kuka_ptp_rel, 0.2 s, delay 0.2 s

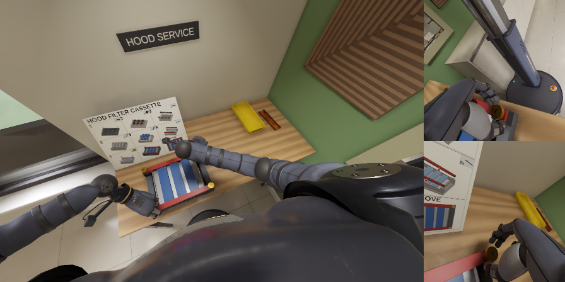R joints 26 10 -60 92 -9 -101 94, 478 -57 84, 0 1 -100, 76 -65 0, 35, tips 14 21 124, 24 71 125, 6 71 125, -10 40 61, -21 39 55. L joints 36 61 -79 114 90 -62 -90, 259 204 85, 0 0 -100, 65 76 0, 35, tips 15 -21 124, 24 -72 125, 7 -72 125, -10 -40 66, -22 -39 60. Torso joints 929. Base. Head -18 58. Camera 116 -21 746, 50 -16 -85, -31 -95 0

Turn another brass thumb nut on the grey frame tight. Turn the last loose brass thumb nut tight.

R: PTP_REL {A1 0.53, A2 0.72, A3 0.96, A4 2.87, A5 0.57, A6 -2.33, A7 -1.39}
R: GRIP(34.6)
R: SET_ring({ring_x 0.0, ring_y 0.1, ring_z 1.3})
R: SET_little({little_x -0.1, little_y 0.1, little_z 0.9})
L: PTP_REL {A1 0.91, A2 2.12, A3 1.05, A4 2.58, A5 1.25, A6 -1.27, A7 0.71}
